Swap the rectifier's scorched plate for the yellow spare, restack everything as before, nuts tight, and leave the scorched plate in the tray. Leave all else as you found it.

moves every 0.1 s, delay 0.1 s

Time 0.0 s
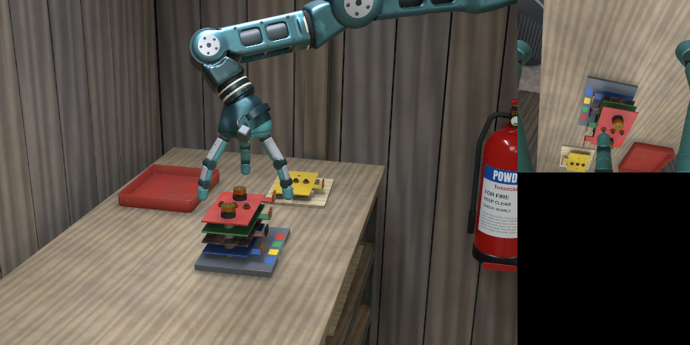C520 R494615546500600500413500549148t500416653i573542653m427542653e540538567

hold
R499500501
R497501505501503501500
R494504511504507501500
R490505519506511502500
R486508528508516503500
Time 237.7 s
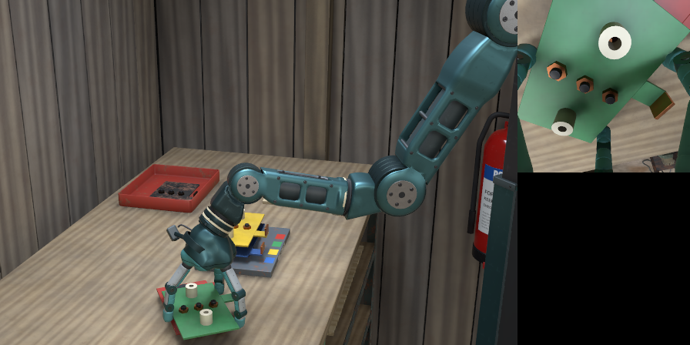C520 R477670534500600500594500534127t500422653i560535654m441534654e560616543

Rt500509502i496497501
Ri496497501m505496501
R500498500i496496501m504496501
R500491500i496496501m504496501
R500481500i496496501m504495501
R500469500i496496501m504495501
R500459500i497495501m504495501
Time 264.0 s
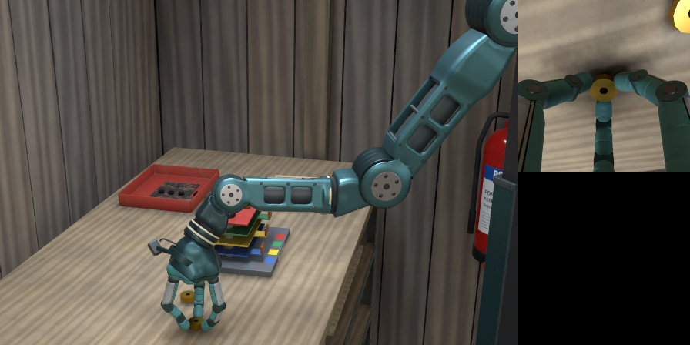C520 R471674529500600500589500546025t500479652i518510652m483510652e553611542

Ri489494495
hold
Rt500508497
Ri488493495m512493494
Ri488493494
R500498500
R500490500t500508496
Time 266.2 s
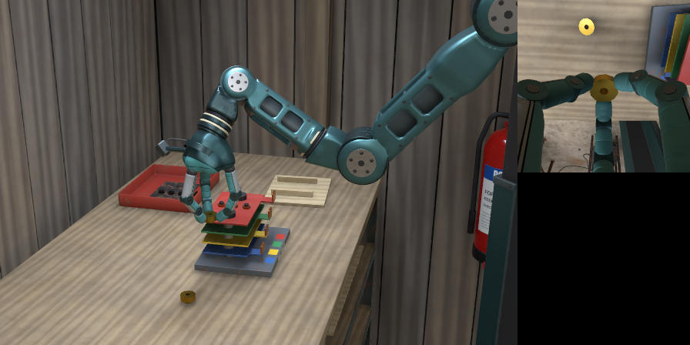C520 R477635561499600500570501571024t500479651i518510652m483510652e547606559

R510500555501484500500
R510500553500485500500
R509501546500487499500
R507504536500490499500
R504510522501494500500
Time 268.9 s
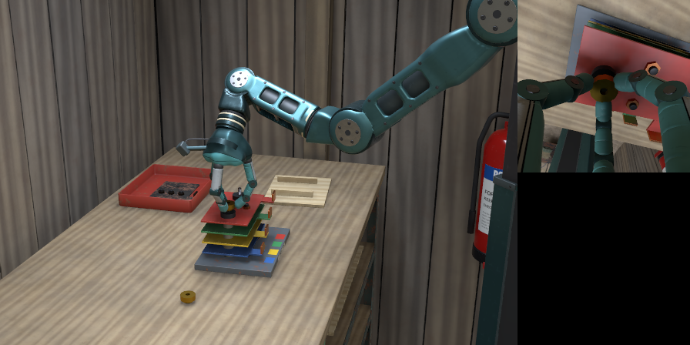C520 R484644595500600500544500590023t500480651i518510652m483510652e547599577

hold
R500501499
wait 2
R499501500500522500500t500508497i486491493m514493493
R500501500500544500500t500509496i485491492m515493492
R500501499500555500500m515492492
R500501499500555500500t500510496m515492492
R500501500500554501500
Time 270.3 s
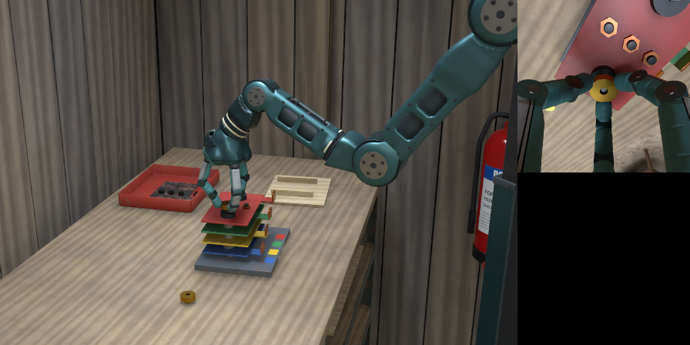C520 R483644595500600500599500483024t500479651i518510652m484510652e557611566

R500501500501503500500
Rt500498500i501501500m499501500
R500502501
R500502501500496500500
R500501501500477499500
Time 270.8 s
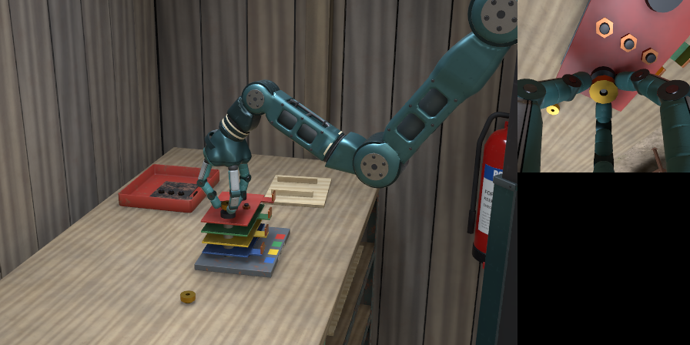C520 R483645595500600500598501479028t500477652i519511652m481511652e557611565

R500500500500456499500t500501500
R500499500500446500500
R499499501499443501500
R499500501499443500500
R499500500500446500500t500498501i499499501m502499501
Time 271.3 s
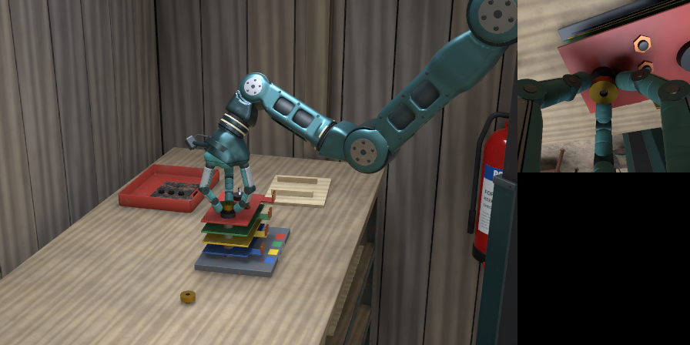C520 R484645595500600500581500559029t500477652i520511652m481511652e554606572

R499499500500461501500t500501500i498499499m503498499
R500499500499482501500t500505498i492496496m508495496
R500500500500514500500t500510496i487493494m513493493
R500499500500541499500t500511496i485492493m515491492
R500499499500555500500i486492493
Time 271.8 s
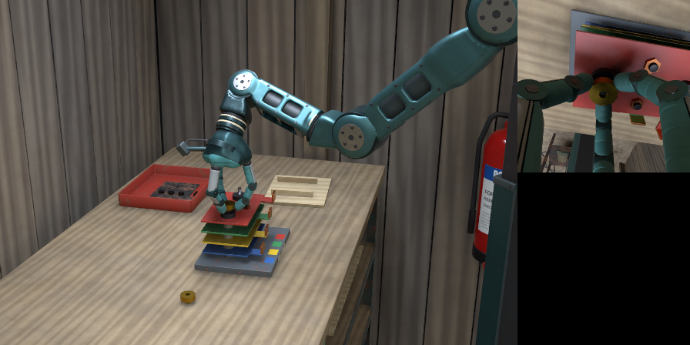C520 R483645595500600500562500579024t500479651i518510651m483510652e549601576

R500499499500557500500t500509496
R501499499500557501500
R500499499500554501500t500507497i489494495m511494494
R500499499501539500500t500502499i496498498m504498498
R500499499501518500500t500499500i501500500m499500500
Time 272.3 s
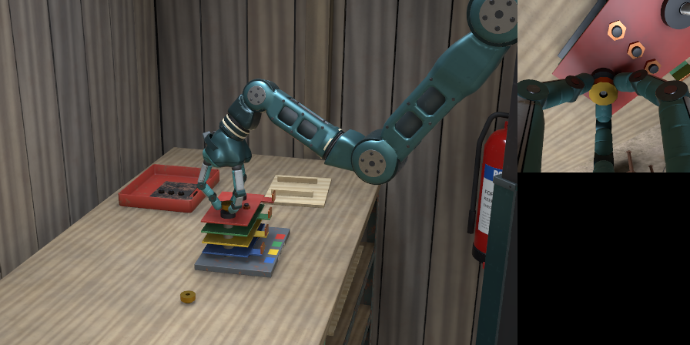C520 R483645595500600499600500492024t500480651i518510651m483510652e557610567

R500499499501487500500t500499500i501501500m499501500
R500499500500459500500t500499500m499501500
R501500501500446499500
R500500501500443500500
R500500500500443500500
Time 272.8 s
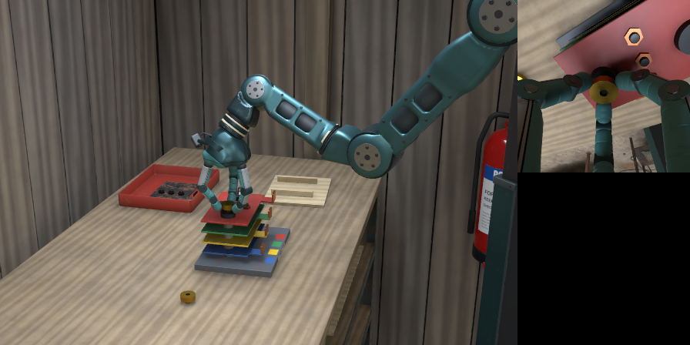C520 R484645595500600500592499540028t500478651i520511652m481511652e555608570

R499500500500446500500t500501501i501501501m501499501
R499500500499461500500t500501500i498499499m502499499
R500499500499482500500t500506498i491495497m509495496
R500499500500514500500t500510495i485491493m515491492
R500499501501541500500t500508496i487493494m513492493
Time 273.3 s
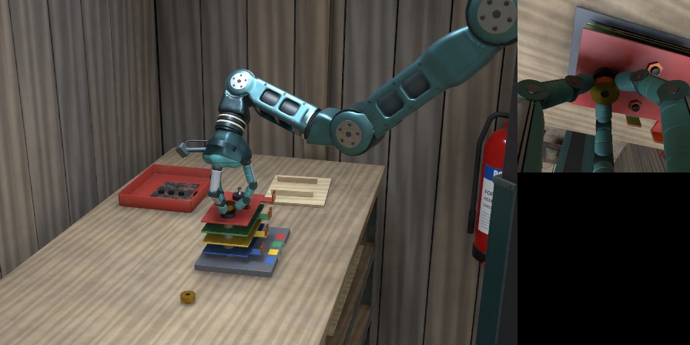C520 R483645595500600500549500587025t500480651i518511652m482510652e547599577

R500499500500555500500t500505498i491495496m510494495
R500499500500557501500i490494495m511494495
R501499500500557501500t500507497i488493494m512493494
R501499500500554501500t500506497i491495495m510494495
R500499500500539500500t500502499i497498499m503498499
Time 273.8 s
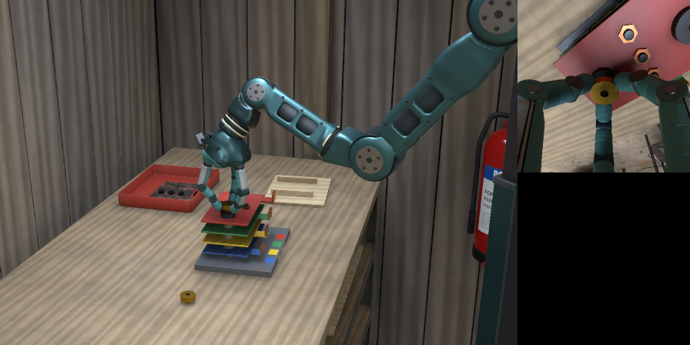C520 R483645595500600500600500508024t500480651i518510651m483510652e556609569

R500499500500518500500t500499500i501500500m499500500
R501499500501486500500i501501500m499501500
R501500500501459500500t500499500
R501500500500446499500
R500500500499443500500
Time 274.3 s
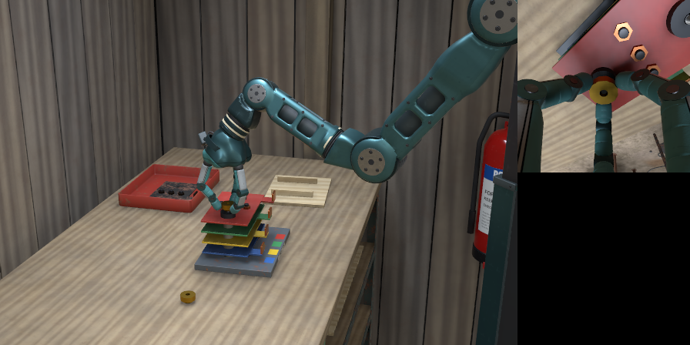C520 R484645595500600501598500520028t500478651i520511652m481511652e556610568

R500500500499443500500
R500500500500446500500t500497501i499500501m501499501
R499499500500461500500t500500501i498499499m502499499
R499499500500482500500t500505498i492495496m509495496
R500500500500514500500t500511496i486492493m514492493
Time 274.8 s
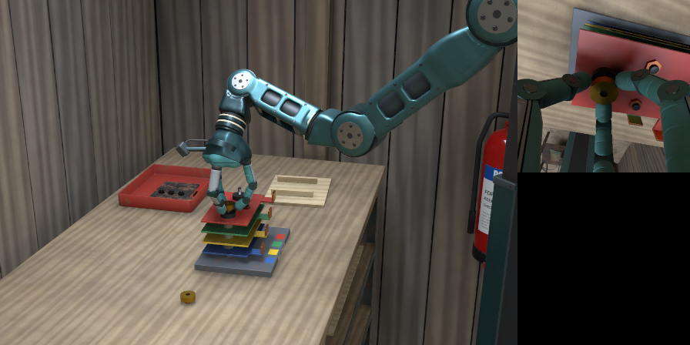C520 R483645595500600500548500588028t500477652i519511652m482511652e548600577

R500500500500541500500t500510495i486492493m515491492
R501499499500554501500t500505498i492495496m510494495
R501499499500557501500t500505498i491495496
R500499499500557500500t500507497i489494495m512493494
R500499499500554500500t500506498i491495496m510495495
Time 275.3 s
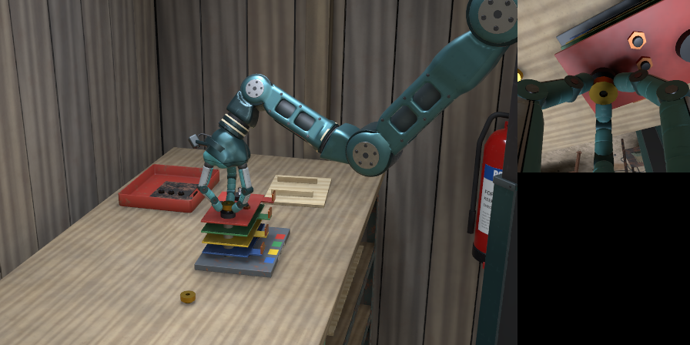C520 R483645595500600500593500538024t500479651i518510651m483510651e555608571

R500499499501539501500t500502500i497498499m503498499
R500499499501518501500t500499500i501500500m499500500
R500500500500487500500
R500500500500460499500
R500500500501446500500
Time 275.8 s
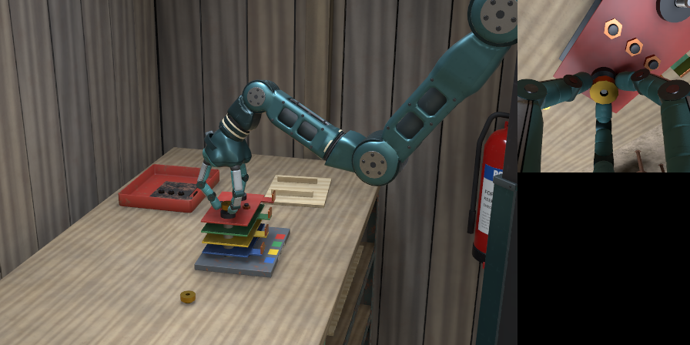C520 R483645595500600500600500492027t500478651i520511652m482510652e557611566

R500500500500443500500
R500500501500443500500
R499499501500446500500t500500502i502501501m501500501
R500500500499460500500t500500501i498499499m502499499
R500500500499478500500t500505498i492495497m509495496
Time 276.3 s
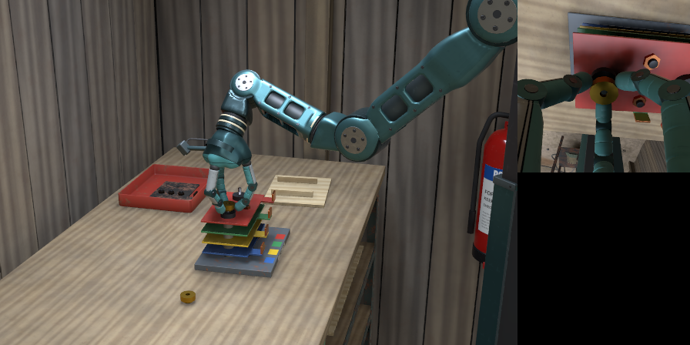C520 R483645595500600500554500584028t500478652i520512652m481511652e549602575

R500500500500491500500t500510495i486492493m515491492
Rt500510495i486492493m515491492
Rt500504498i491495496m510494495
hold
R499499500500504500500
R499499500500523500500t500506498i489494495m512493494
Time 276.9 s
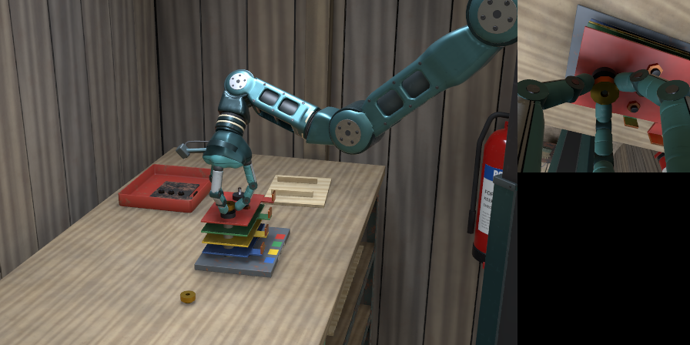C520 R484645595500600500543500590024t500480651i518511651m483510651e547599577

R499499501500544500500t500507497i487493494m513492493
R500499500500555501500t500508496i487492493m515492492
R500499500500557501500
R500499500500557500500
R500499500500554500500t500506498i490494496m511494495
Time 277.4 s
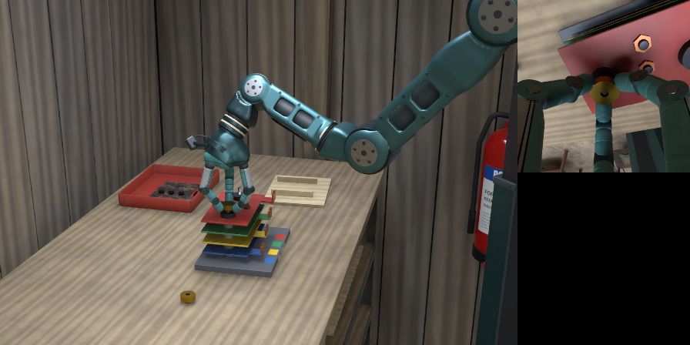C520 R483646595500600500593500538023t500480651i518510651m483510651e555608571

R500499500501539501500t500502499i497498498m504498498
R500499500501518501500t500499500i501500500m499500500
R501499500500486500500t500499500
R501500500500459499500
R501500501500446499500
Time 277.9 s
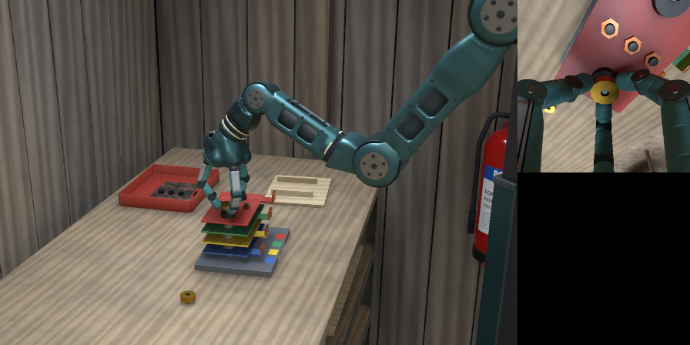C520 R483645595499600500600501492027t500479651i520511651m482511652e557611566

R500500500500443500500
R500501500500443500500
R500500500500446500500t500497501i500500501m499501501
R500499500499461500500t500500501i499499500m503498499
R500500500499481500500t500505498i492495497m509495496
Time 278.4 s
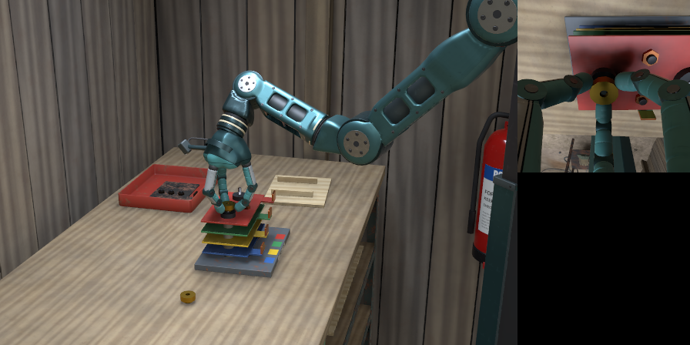C520 R483645595500600501561499579028t500478651i520511651m481511652e550602575

R500501500500514500500t500511495i486492493m515491492
R500500500500541499500t500509496i489493494m512493494
R501499499500555500500t500505498i493496496m510494495
R501499499500557500500t500506498i492495496
R501499499500557501500t500507497i490494495m512493494
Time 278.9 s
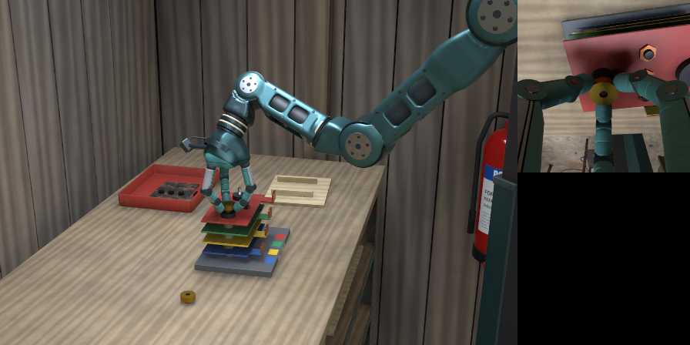C520 R483645595501600500583499556024t500479651i518510651m483510651e553605573

R500499499500554501500t500506498i491495496m509495496
R500499499500539501500t500502499i497498499m503498499
R500499499501518500500t500499500i501500500m499500500
R500500499501487500500
R500500500500459499500
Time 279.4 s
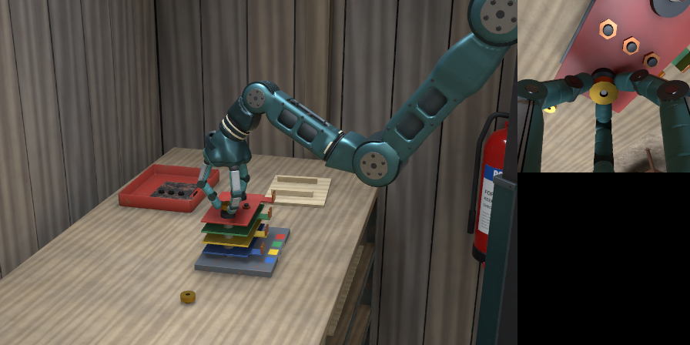C520 R483645595500600500599500483026t500478651i519511651m482510652e557611566

R501500501500446499500
R500500501500443500500
R500500501500443501500
R499500500499446501500t500497501i502501501m500500501
R500499500499461500500t500501500i498499499m502499499
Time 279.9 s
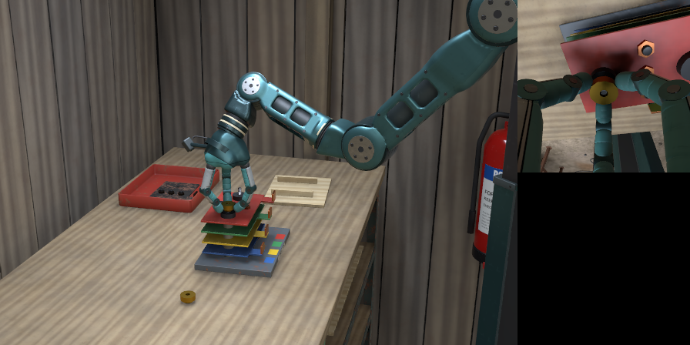C520 R484645595500600501575500566028t500478651i520511651m482511651e552604574

R500499500500482500500t500506498i492495497m509495496
R500500500500514500500t500512495i486492493m515491492
R500500500500541500500i486492493m515491492
R500499500500554500500t500505498i492495496m510494495
R500499500500557500500
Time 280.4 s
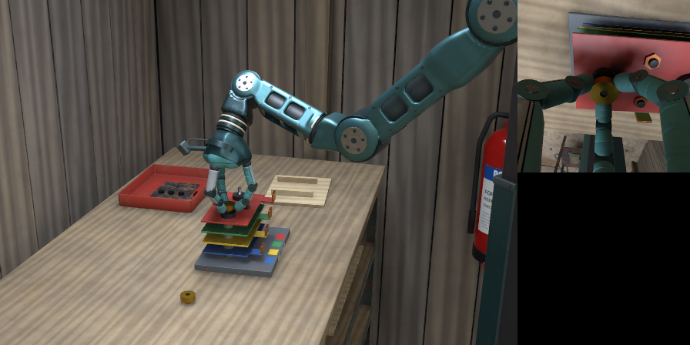C520 R484646595500600500570500572024t500480651i518510651m483510651e551603575

R500499500500557500500t500506497i490494495m511493494
R500499500500554500500t500506498i492495497m509495496
R500499500501539501500t500502499i497498499m503498499
R500499500501518501500t500499500i501500500m499500500
R501500500500486500500
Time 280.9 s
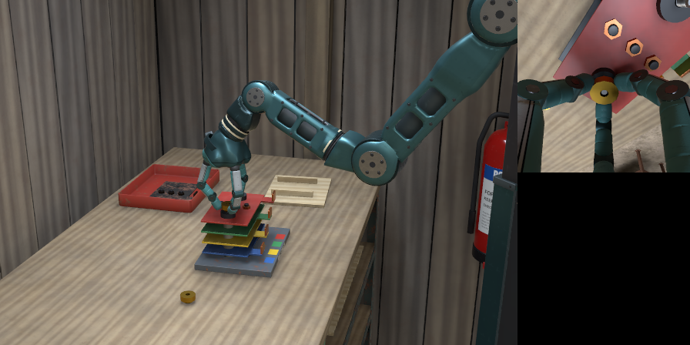C520 R483645595500600500599500487025t500480651i518511651m482510652e557611566

R501500500500459499500
R500500500500446499500
R499500500500443500500
R500500500499443500500
R500500500499446500500t500497501i500500501m498501501
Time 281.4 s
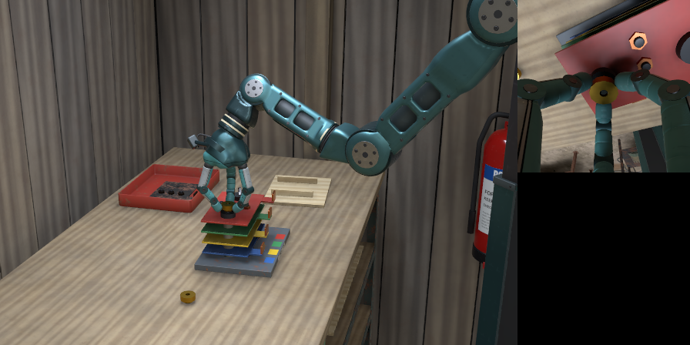C520 R483645595500600501587499550027t500478651i519511651m481511651e553606572

R500499500500461500500t500500501i499499500m503499499
R500500500500482501500t500505498i492495496m509495496
R500500500500514500500t500512496i486492493m515491493
R500500500500541500500t500507497i491495496m510494496
R500499499500554500500m509495496
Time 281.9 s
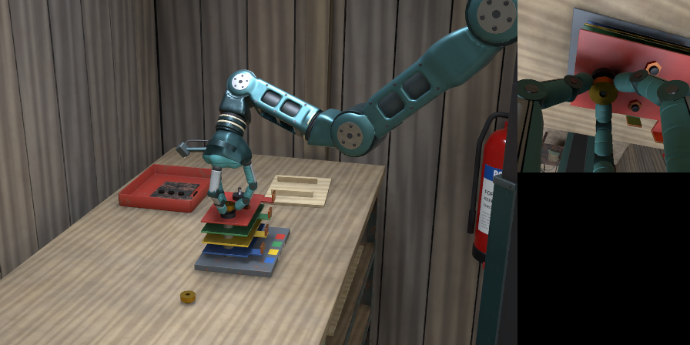C520 R483646595500600500555500583024t500479651i518510651m483510651e549601576

R501499499500557500500m510494495
R500500499500557500500t500507497i489494495m512493494
R500500499500554501500t500506497i491495496m509495495
R500499499501539501500t500502499i497498499m503498499
R500499499501519501500t500499500i501500500m499500500
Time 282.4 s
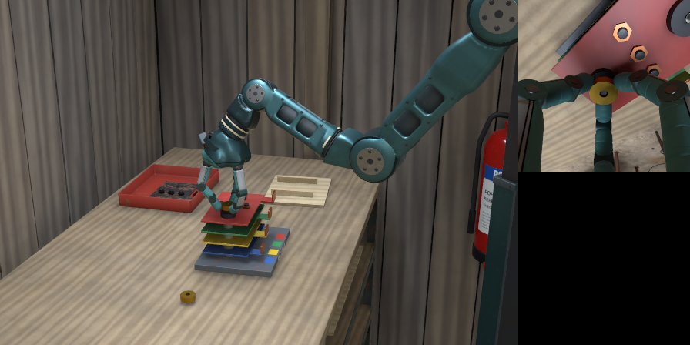C520 R483646595500600499600500499024t500479651i518510651m483510651e556610567

R500500500500487500500t500499500
R500500500500459499500
R500500500501445500500
R500500501500443500500
R500500501500443500500t500501500
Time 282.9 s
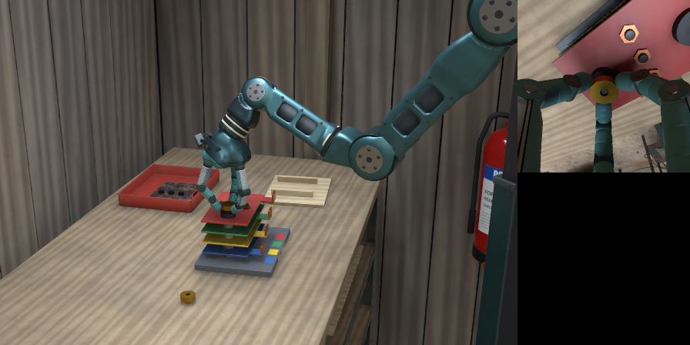C520 R484645595500600501595500531028t500477651i519511651m482511651e555608570

R499500500499446500500t500497501i502501501m500500501
R499500500499461500500t500501500i498499500m502499500
R500499500500482500500t500506498i492495497m508495496
R500499500500514500500t500511496i485492493m515491492
R500500500500541500500t500510496i486492493m515491492
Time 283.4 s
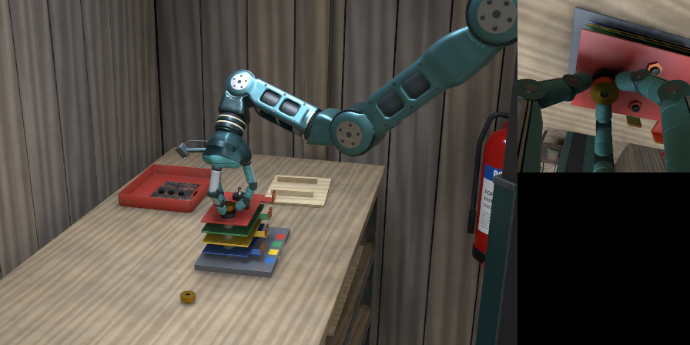C520 R483646595500600500547500588027t500478651i519511652m481511652e548599577

R500499500500554500500t500504498i492495496m510494495
R500499499500557500500t500505498i492495496
R500499500500557501500t500506497i490494495m511493494
R500499500501554501500t500505498i492495496m509495496
R500499500501539500500t500502500i497498499m503498499
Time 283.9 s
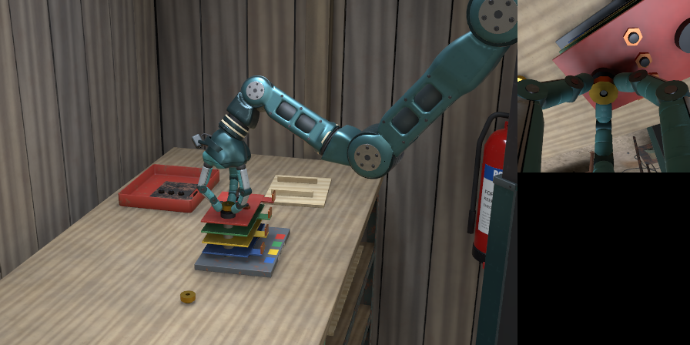C520 R484646595501600500596500528024t500480651i518510651m482510651e556609569

R500499500500518500500t500499500i501500500m499500500
R500500500500486500500t500499500
R500500500500459500500
R500500500500446500500
R500500500500444500500
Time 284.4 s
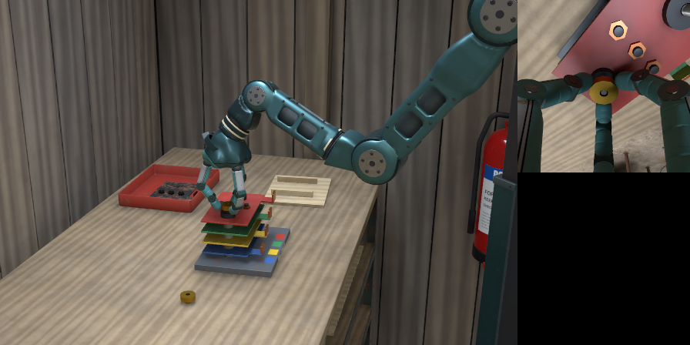C520 R484646595500600500599500511027t500478651i519511652m481511652e556610568

R500500500500443500500
R500500500500446500500t500497501i500500501m498501501
R500499500499461500500t500502500i496498499m504498499
R500500500499478500500t500507497i490494495m510494495
R500500500500490500500t500512495i485491492m516491492
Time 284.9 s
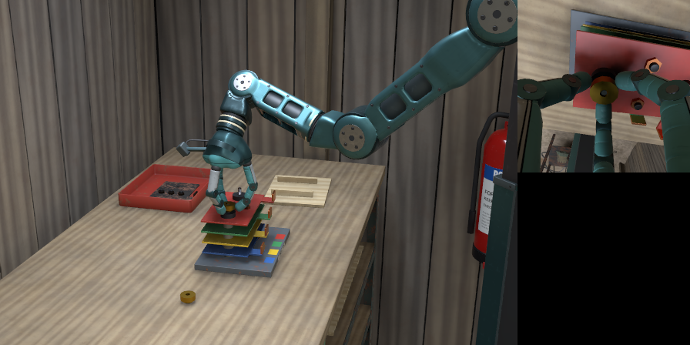C520 R483646595500600500551500586028t500477652i519511652m481511652e548600577

Rt500506498i491495496m509495496
hold
hold
Ri491495496m509495496
R500499500500504500500t500507497i490494495m510494495
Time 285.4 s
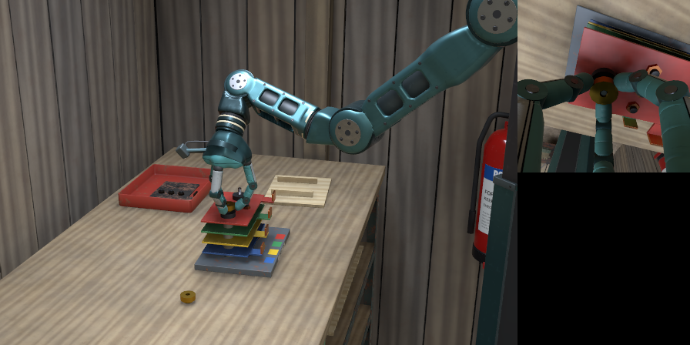C520 R483646595500600500543500590024t500479651i518510651m483510651e547599577

R500500500500523500500
R500500500500544500500
R500499499500555500500m511494495
R500499499500557500500t500508497i489494495m512493494
R500500499500557500500t500509496i487493493m513492493
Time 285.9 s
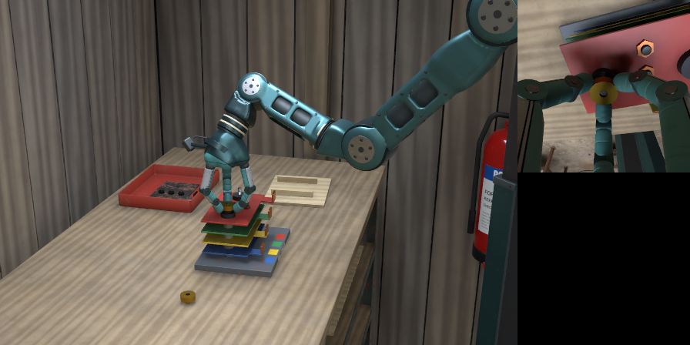C520 R483646595500600500588500547024t500479651i518510651m483510651e553605573

R500499499500554501500t500507497i490494495m510494495
R500499499500539501500t500502499i497498498m504498498
R500499499501518500500t500499500i501500500m499500500
R500500500501486499500t500498500i501501500m499501500
R501500500500459499500t500499500
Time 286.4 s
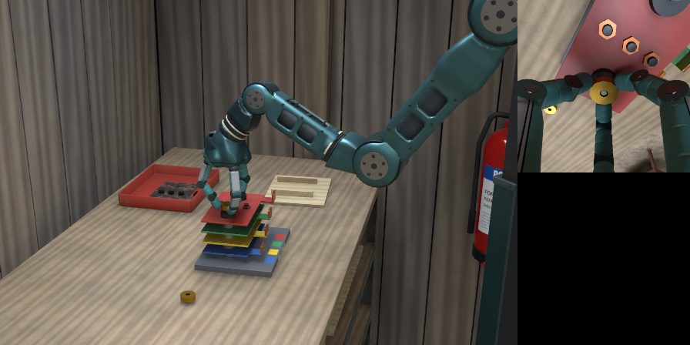C520 R483646595500600500599500485027t500478651i519511651m482510651e557611566

R501500500500446500500
R500500501500443500500
R500500500499443500500t500501500
R499500500499446500500t500497501i502501501m500500501
R499500500499461500500t500501500i498499500m502499500
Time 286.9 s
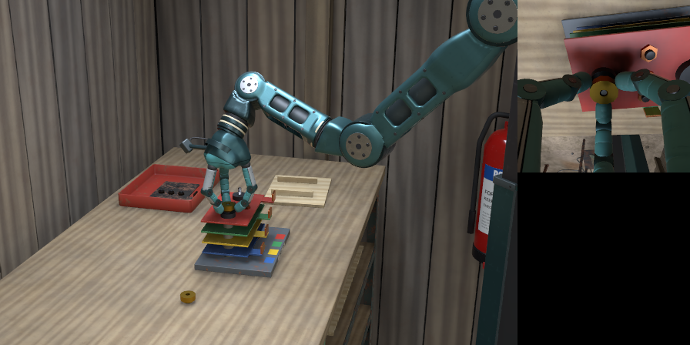C520 R484646595500600500568500574028t500477651i520511651m481511651e552604574

R500499500500482500500t500505498i492495497m508495497
R500499500500514500500t500511496i485492493m515492493
R500500500500541500500t500510496i485492493m515491492
R500499499500554500500t500507498i490494495m512493494
R500499499500557501500t500508497i489494494m513493493
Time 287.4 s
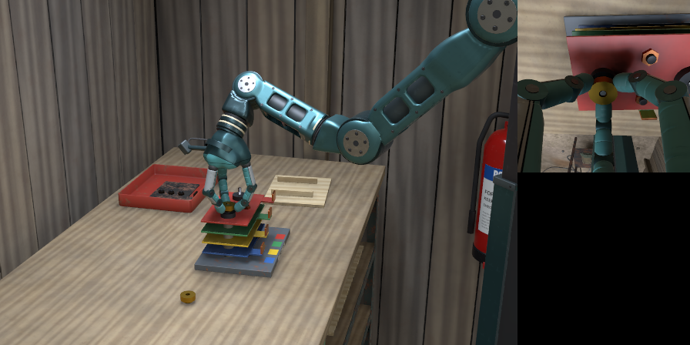C520 R484646595501600500576500564024t500479651i517510651m483510652e551603575

R500499499500557501500t500509496i488493494
R500499499500554500500t500507497i491495495m510494495
R499499500501539500500t500502499i497498498m503498498
R499499500501519500500t500499500i501500500m499500500
R500499500500487500500t500498500i501500500m499501500
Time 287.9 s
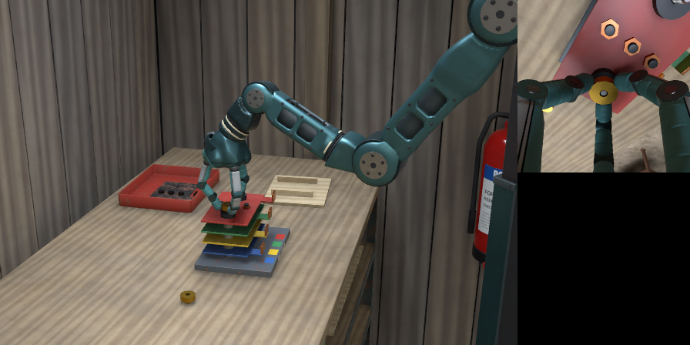C520 R483646595500600500599500484025t500479651i518511651m482510652e557611566

R500500500500459500500
R500500501500445500500
R500500500500443500500
R500500500500443500500
R500500500500446500500t500500501i500500501m499501501
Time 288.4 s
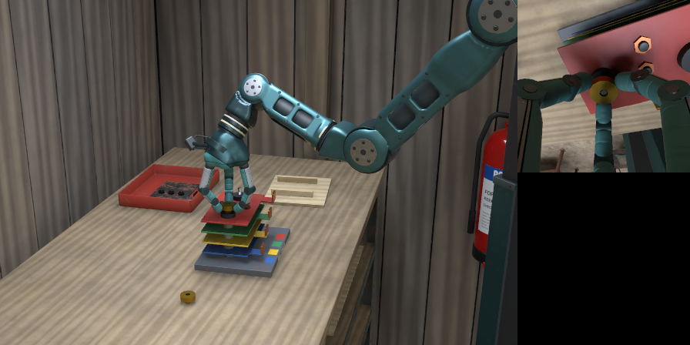C520 R484646595500600500581500558028t500477651i519511651m481511652e553606572

R499500500499461500500t500502502i502501501
R500500500499482500500t500502501
R500500500500514500500t500503499i494496498m507496498
R501500500500541500500t500508496i486492494m514492494
R501500499500554500500t500512494i482490491m518490491
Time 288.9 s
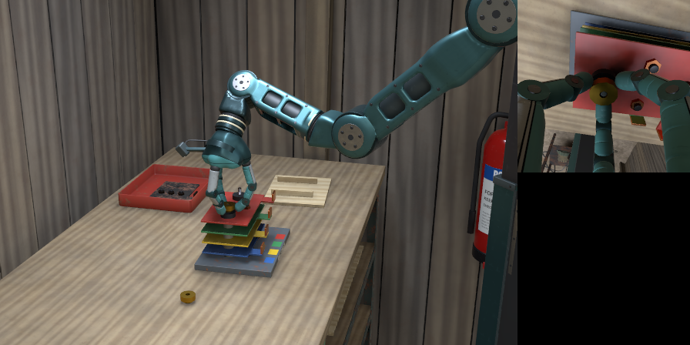C520 R483646595500600500562500578026t500479652i518511652m482511652e548601576

R501499499500557500500i485491493
R501499499500557500500m515491492
R500499499500554501500t500508496i489494494m512493494
R500499499501540501500t500503499i496498498m504498498
R500499499501519501500t500499500i501500500m499500500
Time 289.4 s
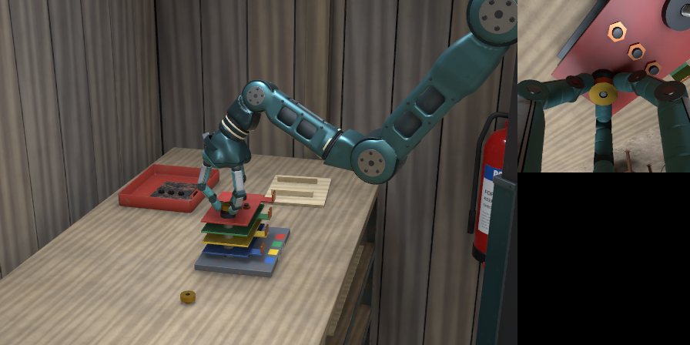C520 R483646596500600499600500492024t500480651i517510652m483510652e556610567

R500499499501487500500t500499500i501501500
R500500499500459499500t500498500i501501500m499501500
R500500500500446500500
R500499501500444501500
R500499501500443500500
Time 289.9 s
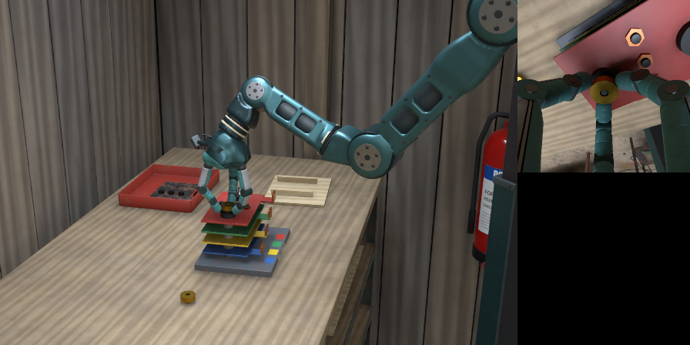C520 R484646595500600500591500540029t500477652i520511652m481511652e555608570

R499500500500446500500t500502500i501500500m502499500
R499500500500461500500i497498499m504498499
R500500500500482500500t500507498i491495496m510494496
R500499500500514500500t500510496i485491493m515491492
R500499500500541500500t500508496i487493494m513492493
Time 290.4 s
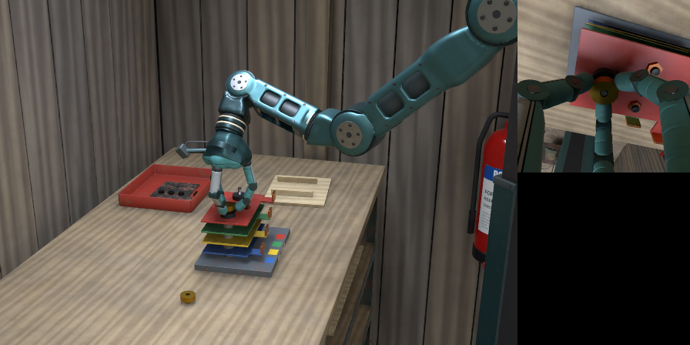C520 R484646595500600500549499587025t500480652i518511651m482510652e548599577

R500499500500555501500t500506497i491495496m510494495
R500499500500557501500i490494495m511494494
R500499500500557501500t500508496i489493494m512493493
R500499500500554500500t500506497i491495496m510494495
R500499500500539500500t500502499i497498499m503498499
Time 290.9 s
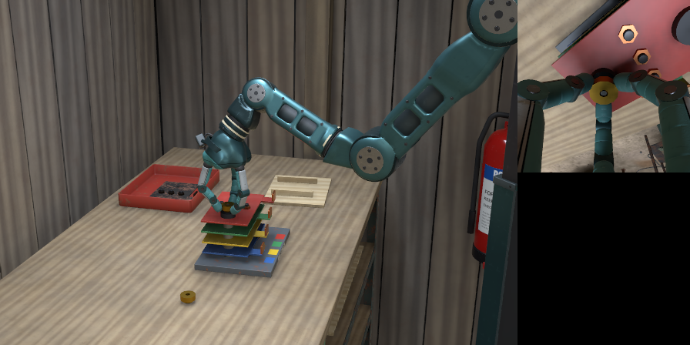C520 R483646595500600500600500508024t500480651i518510651m483510652e556609569

R500499500500518501500t500499500i501500500m499500500
R500499500500486500500i501501500m499501500
R501500500500459499500t500498500i501501500
R500500500500446500500m499500500
R500500500500444500500
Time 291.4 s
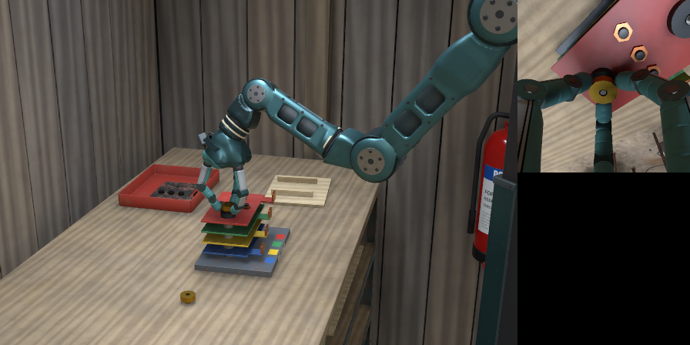C520 R484646595500600500598500521028t500477651i520511652m481511652e556610568

R500500500500443500500
R500500500500446500500t500500501i499499500m502499500
R499500500499461501500t500502501i498499500
R499499500499482500500t500500501i501500500m500500501
R500500500500514500500t500501499i496498498m504498498
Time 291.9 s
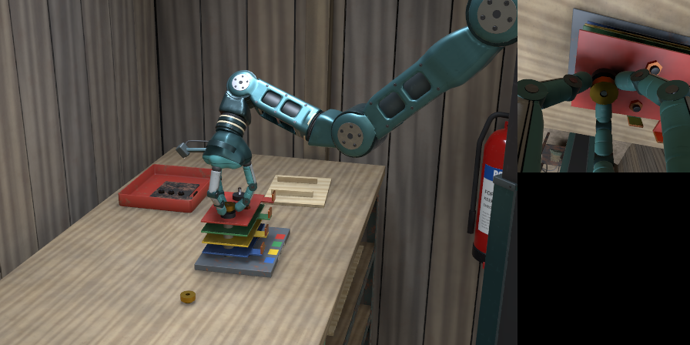C520 R483646595500600500548500588028t500478652i519511652m481511652e548600577

R500500500500541500500t500505497i491495496m509495495
R501500499500554500500m510494495
R500499499500557500500t500506497i491495496m510494495
R500499498500558500500t500507497i490494495m511494494
R500499499500555501500t500506498i492495496m509495496
